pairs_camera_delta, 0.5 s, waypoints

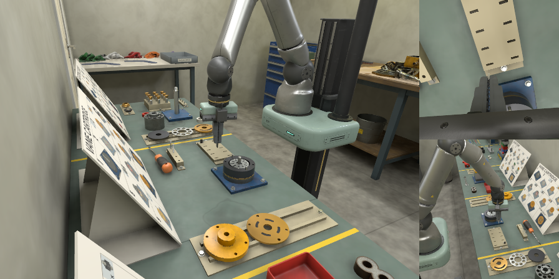R 25 -2 863, -2 91 42, 97 -8 23, 2. Base. Camera 447, 2 -91 -42

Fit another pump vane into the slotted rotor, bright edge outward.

position x=+30 y=+30 z=-63 rotation rx=+1.1 ry=-52.7 rz=-24.7 grip=-2
